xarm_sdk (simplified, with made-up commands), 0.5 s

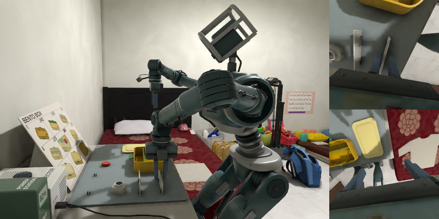R 340 -281 240, 0 0 -100, 0 -100 0, 110. L 358 202 46, 1 0 -100, -100 0 -1, 20. Base. Camera 451 1020 422, -13 -98 -16, -99 12 1
right.set_servo_cartesian([340.1, -281.3, 239.8, -180.0, 0.0, 0.0])
right.set_gripper_position(850)
left.set_servo_cartesian([358.0, 202.0, 46.3, -179.3, -0.1, -89.9])
left.set_gripper_position(155)
base.move(0.0, 0.0, 0.0)

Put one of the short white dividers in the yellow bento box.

right.set_servo_cartesian([340.1, -281.3, 239.7, -180.0, 0.0, 0.0])
left.set_servo_cartesian([358.0, 202.0, 47.4, -179.3, -0.2, -89.8])
left.set_gripper_position(1)
base.move(-0.1, 0.1, 0.0)
